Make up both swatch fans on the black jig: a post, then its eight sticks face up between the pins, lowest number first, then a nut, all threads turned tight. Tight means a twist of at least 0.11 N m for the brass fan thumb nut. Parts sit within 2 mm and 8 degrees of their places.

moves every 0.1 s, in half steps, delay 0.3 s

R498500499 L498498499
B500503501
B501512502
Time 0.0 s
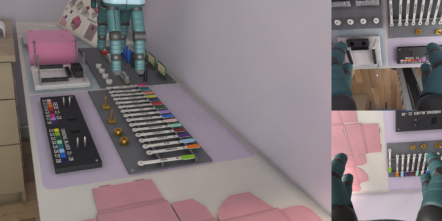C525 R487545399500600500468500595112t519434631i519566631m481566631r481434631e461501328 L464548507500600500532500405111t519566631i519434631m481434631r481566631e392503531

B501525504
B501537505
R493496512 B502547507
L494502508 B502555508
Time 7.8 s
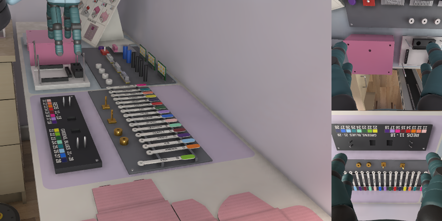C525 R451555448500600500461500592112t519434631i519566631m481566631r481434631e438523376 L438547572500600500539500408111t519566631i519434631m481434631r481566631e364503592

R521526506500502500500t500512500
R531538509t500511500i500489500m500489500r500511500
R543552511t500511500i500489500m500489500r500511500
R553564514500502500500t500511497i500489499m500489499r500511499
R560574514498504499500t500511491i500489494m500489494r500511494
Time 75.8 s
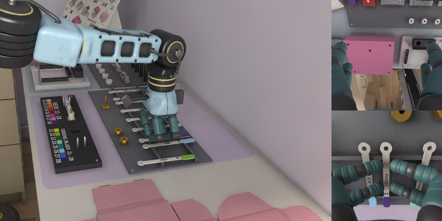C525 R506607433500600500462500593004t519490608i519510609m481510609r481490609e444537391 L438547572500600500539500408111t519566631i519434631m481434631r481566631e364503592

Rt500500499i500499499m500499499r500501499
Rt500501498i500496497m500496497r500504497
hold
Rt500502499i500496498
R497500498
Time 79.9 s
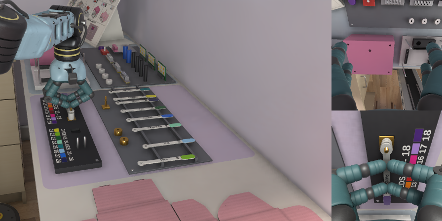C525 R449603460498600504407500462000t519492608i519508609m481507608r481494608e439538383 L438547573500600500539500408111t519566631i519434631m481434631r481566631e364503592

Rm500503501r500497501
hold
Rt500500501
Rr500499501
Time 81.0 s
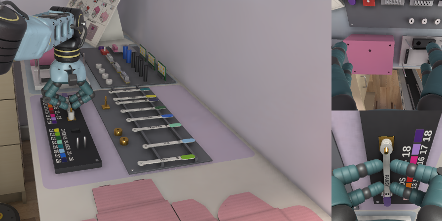C525 R450601460499600502408500462008t519488609i519512609m481512609r481488609e439537383 L438547573500600500539500408111t519566631i519434631m481434631r481566631e364503592

R629490426498468499500
R629494426500468500500i500503500m500503500r500497500
R613500434500472500500
R580512451500480497500e503490500
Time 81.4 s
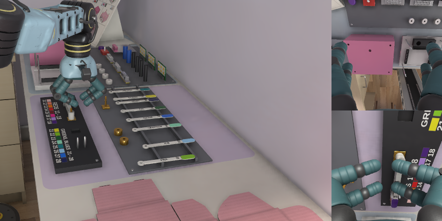C525 R461598454500600500412500453017t519483609i519516609m481516610r481484609e439533381 L438548573500600500539500408111t519566631i519434631m481434631r481566631e364503592

R546524470
R521534486
R507534495
R501526498
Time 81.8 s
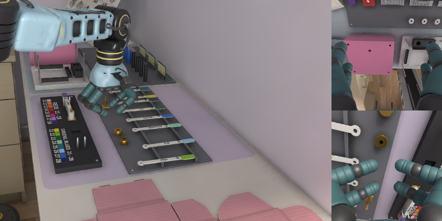C525 R479599445499600500419499441020t519482609i519518609m481518610r481482609e439532380 L438547572500600500539500408111t519566631i519434631m481434631r481566631e364503592

hold
hold
hold
hold
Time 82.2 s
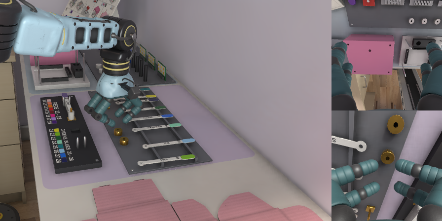C525 R480604443500600500420500440020t519482609i519518609m481518610r481482609e439533381 L438547572500600500539500408111t519566631i519434631m481434631r481566631e364503592

R494504501
R494510501
R496514499
R497514500t500505500i500495500m500495500r500505500
hold
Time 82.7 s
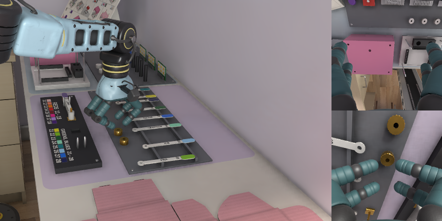C525 R480605444500600500420500440020t519482609i519518609m481518610r481482609e439533381 L438547572500600500539500408111t519566631i519434631m481434631r481566631e364503592

Rt500505500i500495500m500495500r500505500
Rt500505500i500495500m500495500r500505500
Rt500500499i500500499m500495500r500505500
Ri500500499m500495499r500505499
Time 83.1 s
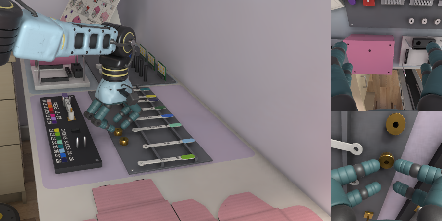C525 R480607444500600500420500440012t519486609i519515609m481514609r481486609e439534381 L438547572500600500539500408111t519566631i519434631m481434631r481566631e364503592

R498502499t500499499m500495499r500505499
Rm500495500r500505500
Ri500499500m500499500r500501500
Rt500502499i500497498m500498498r500501498
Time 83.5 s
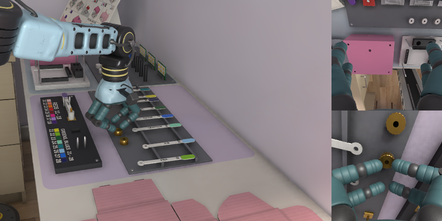C525 R480607444501600500420500440011t519487609i519514609m481508609r481492609e439534381 L438547573500600500539500408111t519566631i519434631m481434631r481566631e364503592

Ri500496498m500498497r500502497
Rt500503499i500496498m500497497
R497496500i500496498r500503498
R488488503502494501500m500497498
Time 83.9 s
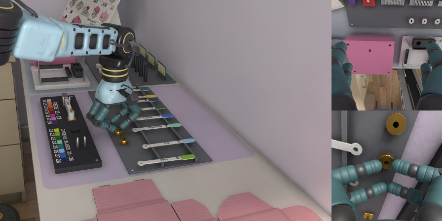C525 R480607444501600500420500440010t519487608i519513608m481507608r481493608e439534381 L438547572500600500539500408111t519566631i519434631m481434631r481566631e364503592

R471474508502486501500i500495498
R431456522500468500500t500503498r500503498
R392444534500450500500
R360444545500434500500
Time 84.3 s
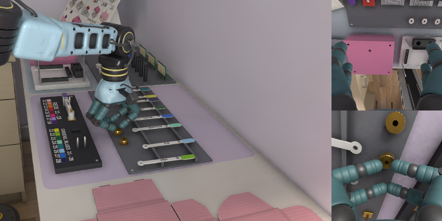C525 R479606444500600500422500438009t519487609i519513608m481506608r481494608e439533380 L438548572499600500539500408111t519566631i519434631m481434631r481566631e364503592

R349454546499428502500
R372472539499438502500
R406490528499456502500
R444500517500474503500
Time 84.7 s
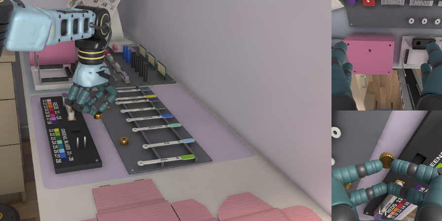C525 R460598450501600500444501417009t519487609i519513609m481506608r481494608e437531377 L437547572500600500539500408111t519566631i519434631m481434631r481566631e364503592

hold
hold
hold
hold
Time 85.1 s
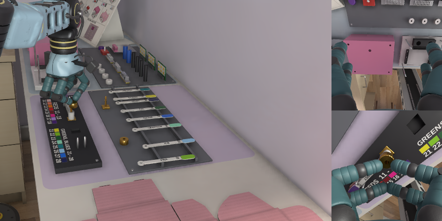C525 R448597453500600500461500408009t519487609i519513609m481506608r481494608e437532378 L438548573499600500539500408111t519566631i519434631m481434631r481566631e364503592

hold
R498502499
R497504500
R497506500
R497508500
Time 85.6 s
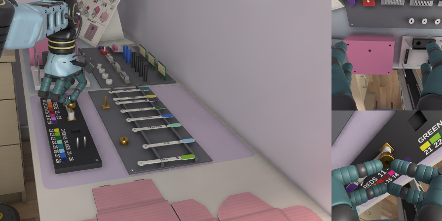C525 R448597453499600500461500408009t519487609i519513609m481506608r481494608e437532378 L438547573500600500539500408111t519566631i519434631m481434631r481566631e364503592

R498510499
R498510499
R498508499
hold
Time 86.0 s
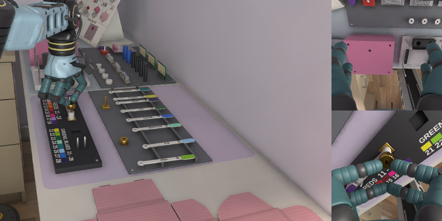C525 R448598454499600500461500408009t519487609i519513609m481506608r481494608e437533378 L438547573500600500539500408111t519566631i519434631m481434631r481566631e364503592

hold
hold
hold
R500500503500518497500t500504498i500493495m500496497r500504497
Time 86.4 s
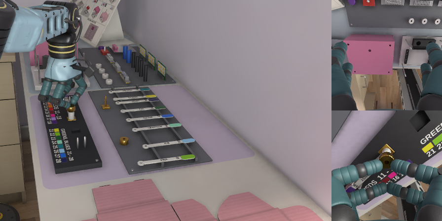C525 R448599454499600500461500408009t519487609i519513609m481506608r481494608e437533378 L438547573500600500539500408111t519566631i519434631m481434631r481566631e364503592

R502500507500540497500
R507500511501572498500r500505497
R510500513500602500500e509508515
R514500514500628500500e511508519
R520500513500646500500
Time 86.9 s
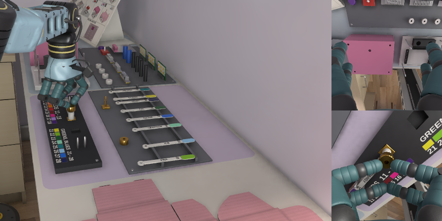C525 R448599454500600500446500416009t519487609i519512609m481506607r481494607e438534379 L438547572500600500539500408111t519566631i519434631m481434631r481566631e364503592

R524500509501656498500
R526500503501662498500
R527500495501664498500
R525500491503664500500
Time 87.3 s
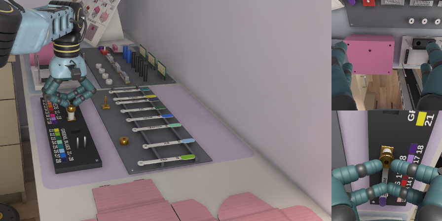C525 R451599456500600500404500473009t519487609i519512609m481506607r481494607e439535382 L438548573500600500539500408111t519566631i519434631m481434631r481566631e364503592

R521500486502664501500
R518500481502664501500
R514500476500664500500
R508500473500664500500e488498483
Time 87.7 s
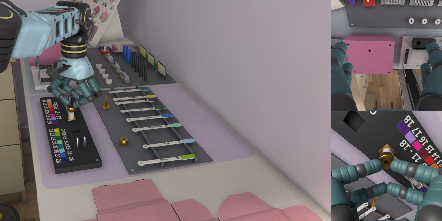C525 R456599456500600500418500558009t519487609i519512609m481506607r481494607e438537381 L438547573500600500539500408111t519566631i519434631m481434631r481566631e364503592

R502500471500664500500e486496482
R497500472500664500500e485494478
R491500473501664498500
R484500475501664498500
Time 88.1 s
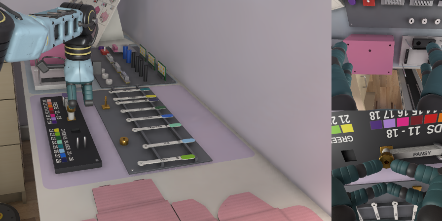C525 R457599452500600500493500600009t519487609i519512609m481506607r481494607e436537379 L438548573500600500539500408111t519566631i519434631m481434631r481566631e364503592

R479500478500664500500
R474500485500666500500
R473500489500666500500
R471500495500664500500
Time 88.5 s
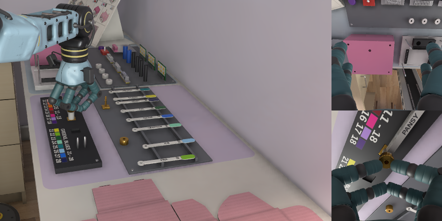C525 R456599448500600500573500568009t519487609i519512609m481506607r481494607e433537375 L438547572500600500539500408111t519566631i519434631m481434631r481566631e364503592

R470500502500664500500
R471500508500664500500e498512503
R474500513500664500500
R478500518501664498500
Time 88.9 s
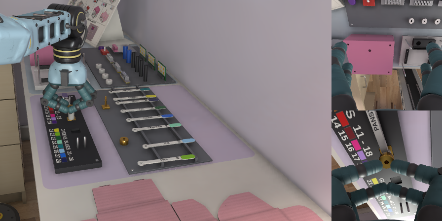C525 R452599447500600500599500486009t519487609i519512609m481506607r481494607e431538373 L438547572500600500539500408111t519566631i519434631m481434631r481566631e364503592

R484500520501656498500
R488500521501644498500
R492500519502616501500
R495500516502588501500e485550522
